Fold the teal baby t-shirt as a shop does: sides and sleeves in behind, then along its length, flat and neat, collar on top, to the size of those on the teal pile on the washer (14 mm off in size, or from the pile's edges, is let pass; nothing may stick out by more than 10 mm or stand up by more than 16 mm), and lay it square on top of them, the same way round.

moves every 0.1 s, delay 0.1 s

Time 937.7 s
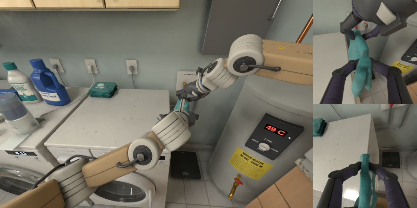C537 R533582369475576560595531500003t500488645i500508645e594523296 L531583346536545582593493463002t500512645i500492644e450585283 E497536

R500502502499499499500 L500504501
R499505502500499498500 L500507502
R499509502 L499510503
R499512502501499498500 L499513502
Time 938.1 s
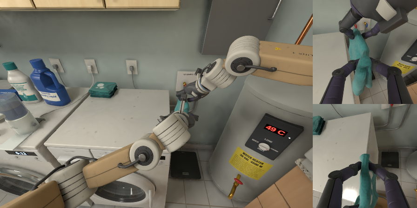C537 R534583371475577559596530501003t500488645i500508645e594524296 L531585347536545582593493463002t500512645i500492644e450585283 E497536

R499515502500499498500 L499516501
R499516501500499498500 L499517501
R498516501501499498500 L498517501500499499500
R498516501502499498500 L497518500499498498500e496503499
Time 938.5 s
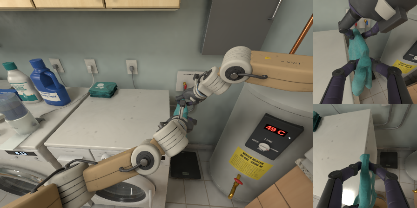C537 R534591372477577559596527503003t500489645i500508645e592528298 L531594349536545582593492463002t500512645i500492644e449588282 E497536

R498516500502499497500 L496517500499497497500
R497516500502498497500 L496517500499496497500
R496517500502498497500 L496517499499495496500
R496518500502498497500 L495518499498494496500
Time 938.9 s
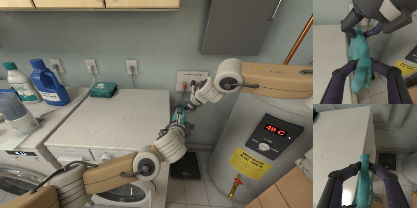C537 R533599373479577560597523506003t500489645i500508645e591532299 L530602349533545583594487469002t500512645i500492644e447589281 E497536

R495518500502498497500 L493519500498495496500
R495519500502498497500 L493519500499495496500
R495520500502498497500 L493520501499495496500
R495518500502498497500 L494518500499495497500
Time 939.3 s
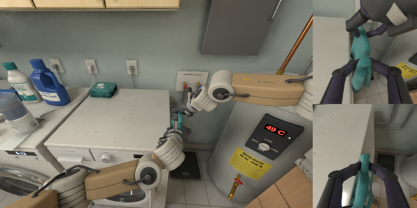C537 R531608373480576561598518509003t500489645i500508645e588536301 L528610350530545584595481476002t500512645i500492644e447591279 E497536

R497510499 L496510499
L498501499500499499500
hold
hold
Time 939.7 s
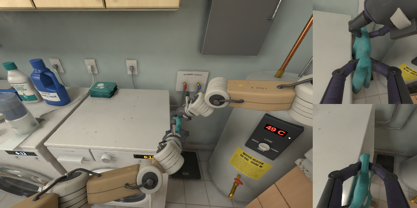C537 R531611373481576562598516511003t500489645i500508645e587538301 L527613350528545585596479479002t500512645i500492644e448592279 E497536

hold
hold
hold
hold
